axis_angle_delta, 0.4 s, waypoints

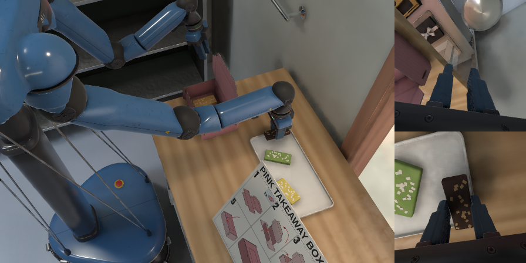R 695 -214 46, 9 3 -100, 7 100 4, 33. L 576 181 111, 19 -20 -96, 72 69 0, 25. Base. Camera 187 -842 1178, 18 53 -83, 93 -36 -3

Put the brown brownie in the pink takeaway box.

right position: -12.1 -0.6 6.3; rotation: 0.05 -0.97 0.25 10.7; gripper: 3.1
left position: 0.0 0.0 0.0
base: 0.0 0.0 0.0
